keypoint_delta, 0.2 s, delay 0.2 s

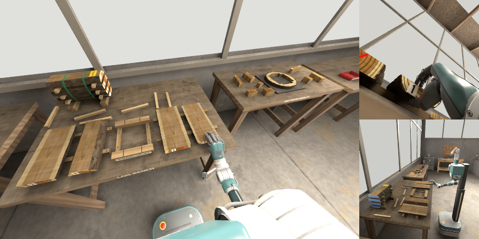R 155 588 370, -28 15 95, -5 -99 14, 33, tips 16 7 124, 22 56 122, 5 56 121, -10 40 66, -21 39 60. Base. Head -15 50. Camera 649, 0 77 64, 100 0 0

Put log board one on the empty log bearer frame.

R493421522505516489505573490t503545490i500493497m500491496r500500495l501501495 B500500500 E500500
